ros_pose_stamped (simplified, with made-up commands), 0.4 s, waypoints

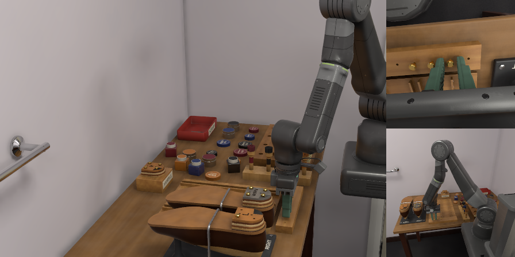R 302 335 44, 0 0 -100, 0 100 0, 19. Base. Camera 128 1652 783, 30 -89 -35, -95 -30 -4
pose: {position: {x: 0.3018, y: 0.3350, z: 0.0437}, orientation: {x: -0.001, y: -1.000, z: -0.002, w: 0.001}}
gripper: {position: 0.0190}
base: {forward: 0.0000, left: 0.0000, turn_left: 0.000}

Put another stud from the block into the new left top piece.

pose: {position: {x: 0.3018, y: 0.3349, z: 0.0440}, orientation: {x: -0.002, y: -1.000, z: -0.003, w: 0.001}}
gripper: {position: 0.0000}
